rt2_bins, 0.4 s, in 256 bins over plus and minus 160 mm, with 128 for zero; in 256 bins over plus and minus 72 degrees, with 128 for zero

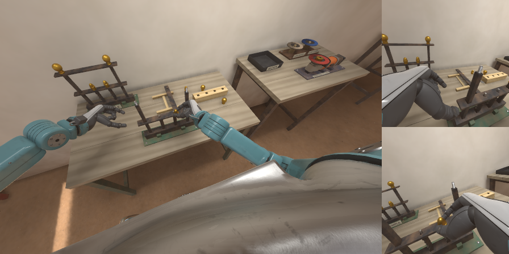R 480 -94 202, 48 67 -57, 81 -59 -1, 8, tips 16 30 124, 16 61 125, 6 45 63. L 527 133 203, 0 -71 -71, -100 0 0, 37, tips 15 -11 124, 15 -83 126, 6 -44 74. Base. Head -21 57. Camera 125 -25 634, 51 -19 -84, -35 -94 0

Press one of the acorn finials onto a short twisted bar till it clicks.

0 141 132 130 128 128 99 255 128 128 128 128 128 128 128 128 128 128 128 128 128 128 128 158 128 128 128 128 128 128 128 128 128 128 128 128 128 128
